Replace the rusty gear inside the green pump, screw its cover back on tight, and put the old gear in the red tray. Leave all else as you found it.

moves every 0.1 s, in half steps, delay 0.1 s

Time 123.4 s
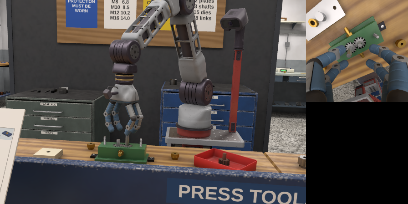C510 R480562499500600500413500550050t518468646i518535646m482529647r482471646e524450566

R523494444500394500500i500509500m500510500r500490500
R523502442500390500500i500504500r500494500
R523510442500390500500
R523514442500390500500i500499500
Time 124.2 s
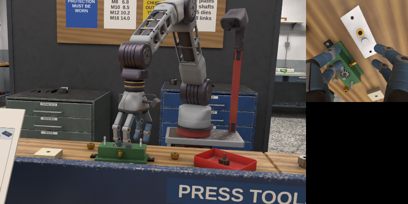C510 R490566474500600500453500412067t518459647i518542646m482541647r482459646e525459551

R513550467500440500500
R505540484500470500500
R502522496
hold
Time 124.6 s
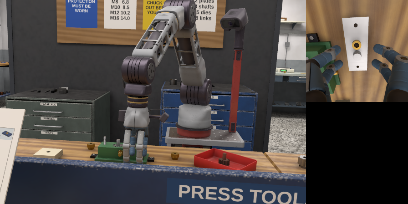C510 R492576468500600500491500400066t518459647i518542646m482541647r482459646e524465543

R500500500
hold
R500502500
R500514500500498498500
R500526500
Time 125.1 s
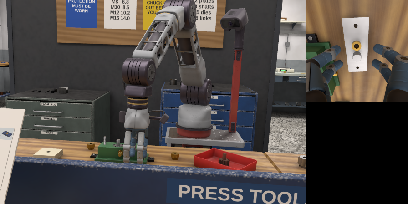C510 R492576468500600500490500400066t518459647i518542646m482541647r482459646e524465543

R500532500
R500528500
R500524500
R500518500
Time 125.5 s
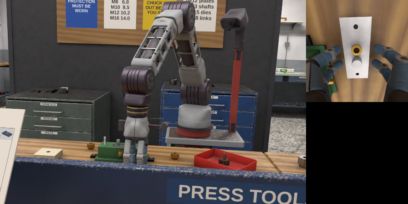C510 R492583468500600500491500400066t518459647i518542646m482541647r482459646e523467541

R500510500
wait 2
Rt501503499i500496500m500496500r500504500
Rt501505499i500495500m500495500r500505500
Rt500505500i500495500m500495500
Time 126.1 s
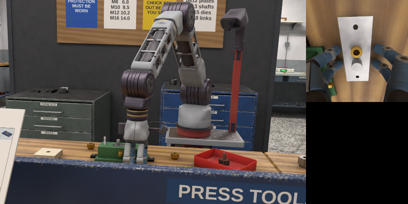C510 R492585468500600500491500400065t518460647i518541646m482541646r482460646e523468540

Rt500505500i500495500m500495500r500505500
Rt500499500i500495500m500495500r500505500
Ri500495500m500495500r500505500
Rt500507499i500491499m500491499r500509499
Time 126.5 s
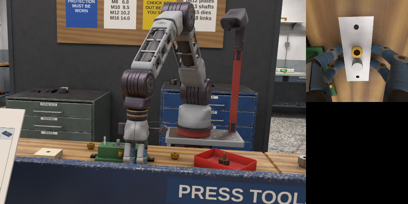C510 R492584468500600500491500400056t519464647i518536646m482536647r482464646e523468540

Rt500522495i500472492m500472492r500529492
Rt500534489i500456482m500456482r500545482
Rt500535487i500452478m500452478r500548478
R500490500
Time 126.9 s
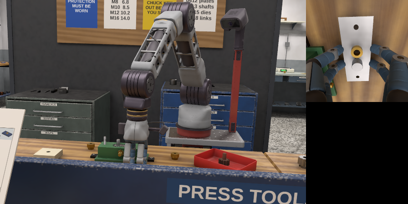C510 R492585468500600500491500400051t519467646i518534646m482534646r482467646e523468540

R500472502
R495446510
R490422521
R483414539
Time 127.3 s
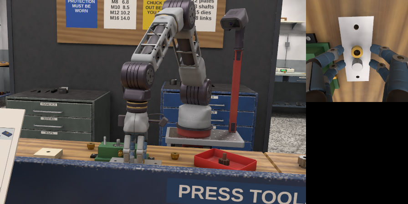C510 R492577470500600500491500400051t519467646i518534646m482534646r482467646e524466543

R475420554
R470434568
R467446580
R465464579
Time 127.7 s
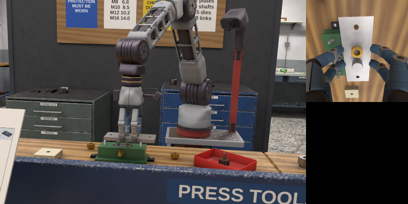C510 R486561482500600500491500400051t519467646i518534646m482534646r482467646e525456555

R468486576
R475504556
R485514531
R495514512
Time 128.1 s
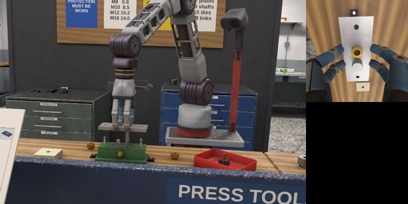C510 R480558496501600500491500400051t519467646i518534646m482534646r482467646e525451566

R500506502500498502500
R500500498
R500498500500500500500
hold
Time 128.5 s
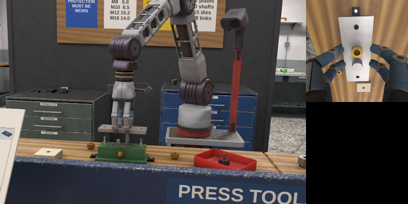C510 R480560497500600500492500400051t519467646i518534646m482534646r482467646e525451566

R500500500
R500506500
R500510502
R500510502
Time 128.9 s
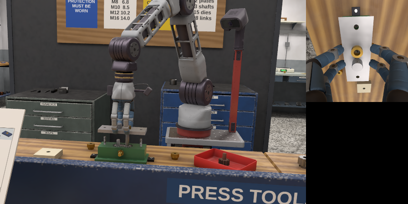C510 R480561497500600500492500400051t519467646i518534646m482534646r482467646e524451566

R500508500
R500510500
R500510500
R500510500
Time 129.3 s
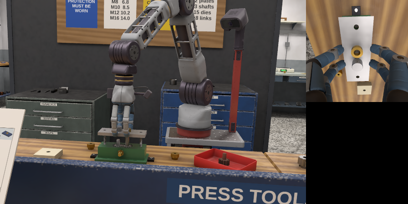C510 R480564497500600500492500400051t519467646i518534646m482534646r482467646e524451565

R500508500
R500508500
R500510500
R500510500
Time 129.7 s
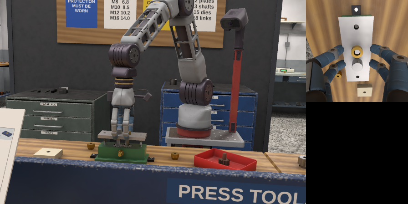C510 R480566497500600500492500400051t519467646i518534646m482534646r482467646e523452564

R500508500
R500508500
R500510500
R500510500
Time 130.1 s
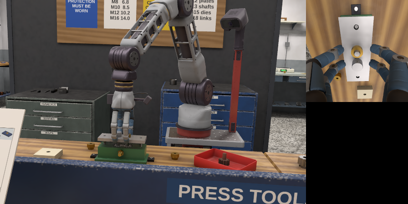C510 R480568497500600500492500400051t519467646i518534646m482534646r482467646e522453563

R500510500
R500510500
R502508500
R502508500
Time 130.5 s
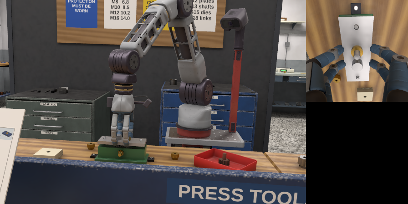C510 R480571497500600500492500400051t519467646i518534646m482534646r482467646e522453562

R500510500
R500510500
R500506500
hold
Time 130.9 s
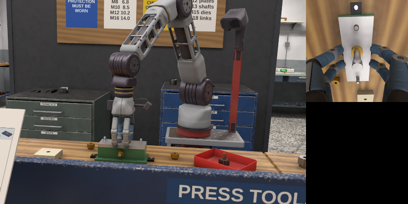C510 R480573497500600500492500400051t519467646i518534646m482534646r482467646e521454561

hold
R500498500
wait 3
R500502500t500521494i500469490m500469490r500530490
Rt500504499i500494499m500494499r500506499
Rt500499500i500500501m500500501r500500501
Ri500501500m500501500r500499500
Rt500499500
hold
R500498500t500497500i500503500m500503500r500497500
R500494500t500496500i500504500r500496500
R498480502t500497500i500503500m500503500r500497500
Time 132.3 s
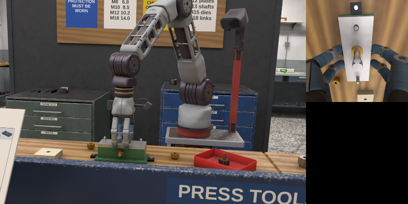C510 R480573497500600500492500400058t519463646i518537646m482537646r482464646e521454561

R494462503500496500500i500501500m500501500
R476450518500476500500
R455448534500452500500
R432462550500426500500
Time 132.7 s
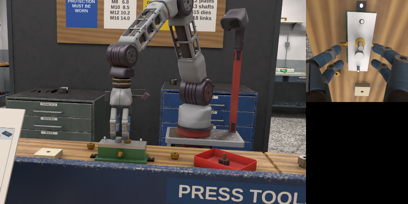C510 R476564500500600500504500400063t519461646i518540646m482539646r482461646e522452565

R417486561502410500500
R412510565502404502500
R417528561502406502500
R430548550502422500500
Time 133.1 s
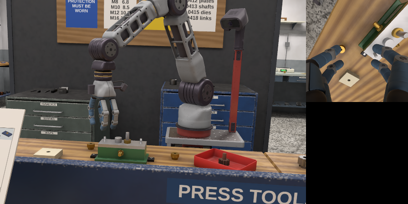C510 R461562511500600500558500418063t519461646i518540646m482539646r482461646e517451571

R447560538500444500500
R470556522500468502500
R489540509500484502500
R498522502
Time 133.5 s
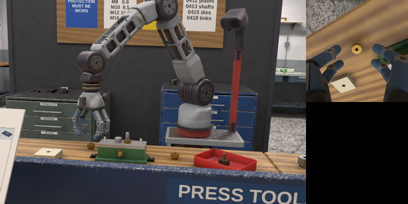C510 R449574520500600500587500452063t519461646i518540646m482539646r482461646e507456570

hold
hold
hold
R502512500t500503500i500497500m500497500r500503500
R504522500t500507500i500493500m500493500r500507500
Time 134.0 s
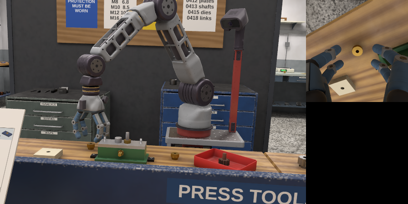C510 R449576520500600500588500453063t519461646i518540646m482539646r482461646e506456569

R502526500t500510500i500490500m500490500r500510500
R500524498t500511500i500489500m500489500r500511500
R500522500t500511500i500488500m500488500r500512500
R500516500t500510500i500489500m500489500r500511500
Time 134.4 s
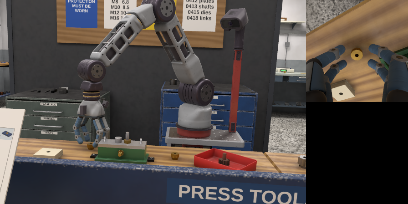C510 R449581520500600500588500453044t519471646i518530647m482530647r482470646e505458568

R500508500t500507498i500488497m500488497r500512497
Rt500499500i500499500m500499500r500500501
Rt500501501i500500501m500500501r500500501
Rt500507499i500489497m500489497r500511497
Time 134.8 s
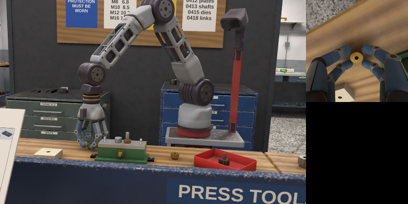C510 R449583520500600500588500453022t519481645i518518645m482518645r482482645e504459567

Rt500520492i500472487m500472487r500528487
Rt500499501i500500501m500500501r500499501
Rt500493503i500506504r500494504
Ri500505505r500496504
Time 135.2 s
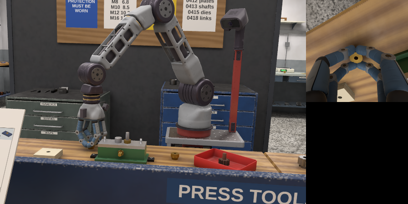C510 R449583520500600500588500453000t519490643i518506642m482507642r482493642e504459567

Rr500502502
Ri500497501r500504501
Ri500495500r500505500
Ri500495500r500506500
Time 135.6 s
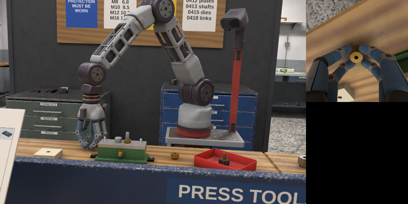C510 R449583520500600500588500453013t519482646i518511647m482517647r482489647e504459567

Ri500494500r500506500
Rt500505498i500492496m500492497r500508496
Rt500511496i500485492m500484494r500515492
Rt500514495i500481489m500480491r500519488
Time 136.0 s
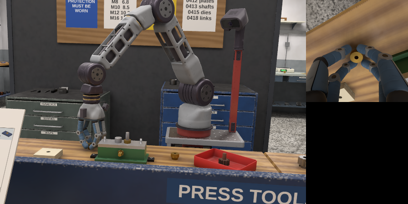C510 R449583520500600500588500453008t519483646i518507647m482515646r482494647e504459567

Rm500486494r500517491
R500498500i500485492m500487494r500517491
R500482500500498500500i500484492
R502462496500494500500r500518491
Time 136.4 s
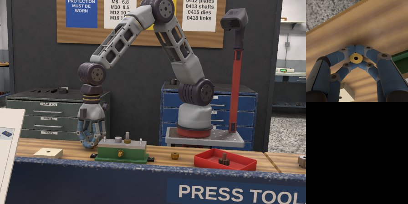C510 R449583520500600500588500453000t519491643i518503644m482507643r482496645e504459567

R509442485500478500500
R518428473500460500500
R532428458502436500500
R541436445502416500500
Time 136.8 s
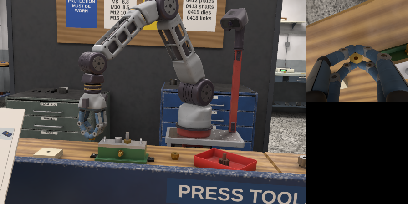C510 R451572517500600500595500468000t519490644i518502645m482507643r482496645e509455569

R543454439500406500500
R543468439500404500500
R539490445500416500500
R532504458500434500500
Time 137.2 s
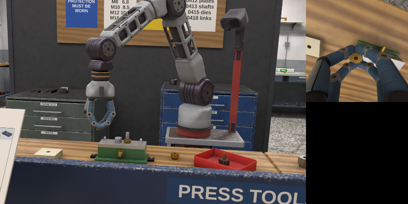C510 R461561504500600500594500534000t519490644i518502645m482507643r482496645e516453567

R518514477500460500500
R507516491
hold
R500504500500500498500
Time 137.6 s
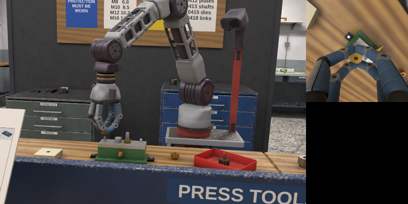C510 R465563499500600500578500562000t519490644i518502645m482507643r482496645e516455563

hold
hold
hold
R500504500
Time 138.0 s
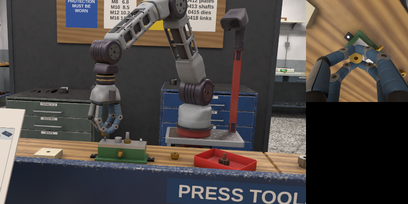C510 R465564498500600500578499562000t519490644i518502645m482507643r482496645e516455563

R500508500
R500512500
R500512500
R500510500
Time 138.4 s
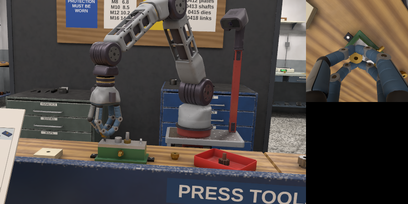C510 R465566498500600500578499562000t519490644i518502645m482507643r482496645e516455563

R500510500
R500510500
R500510500
R500506500
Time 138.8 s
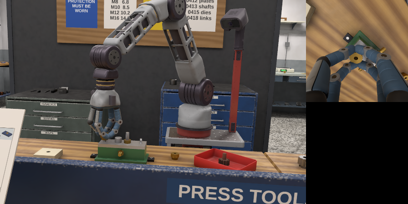C510 R465568499501600500578499562000t519490644i518502645m482507643r482496645e515456562

hold
Rt500507498
Rm500489495
hold
R498500500500508500500t499508496i500483491m500488495r500516491
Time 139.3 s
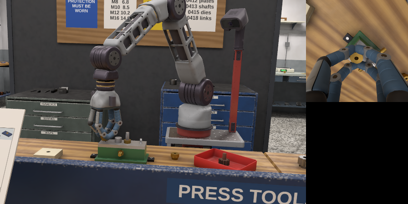C510 R465568498500600500578499562000t519491644i518502645m482505643r482499644e515456561

R498500500500518500500
R498500500500538500500
R498500500500558500500
R498500500500582500500t500508497
